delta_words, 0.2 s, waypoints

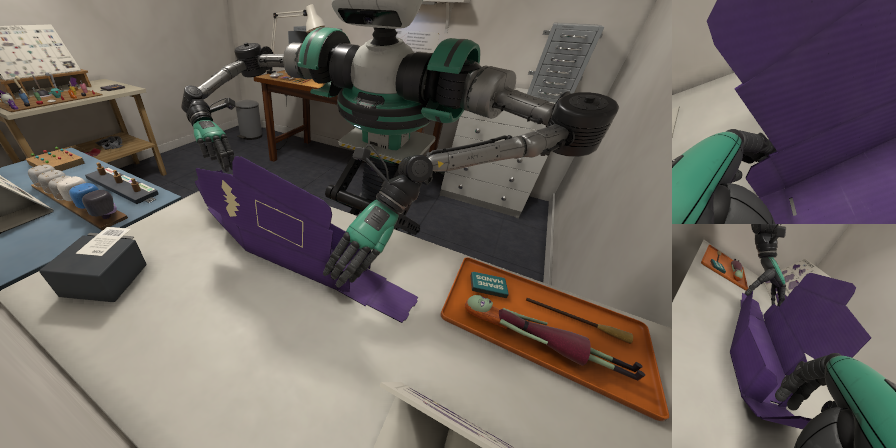R -304 389 799, 22 93 -28, 52 -35 -78, 52, tips 15 13 124, 24 80 125, 6 80 125, -9 40 66, -21 39 60. L 30 428 476, -31 93 19, 50 -1 87, 96, tips 15 14 122, 21 -110 122, 4 -104 125, -13 -119 114, -27 -100 105. Base. Camera 1272, 2 59 81, 100 -3 0

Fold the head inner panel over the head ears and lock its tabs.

R left 36 down 11 near 2 tipnear 4 ccw 9 tipright 2 close 1t500500500i501500500m500500500r500500500l500500500 L right 0 tipaway 0t500499500i500500500m500500500r500500500l500499499
